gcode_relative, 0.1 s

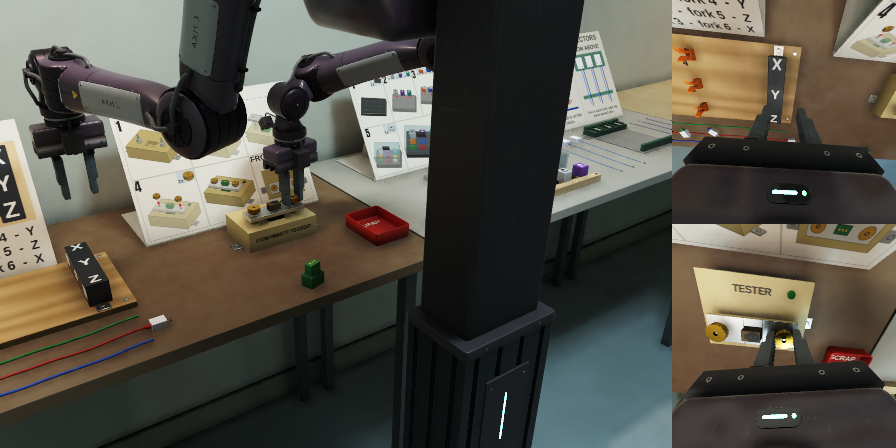R 482 -44 81, 0 0 -100, 20 -98 0, 24. L 505 367 190, 0 0 -100, 0 -100 0, 36. Base. Camera -576 530 602, 75 -49 -44, -55 -84 -1

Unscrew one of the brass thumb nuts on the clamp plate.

T1 G91 G1 X-0.7 Y-0.5 Z0.0 A0.0 B0.0 C11.6 S14.7
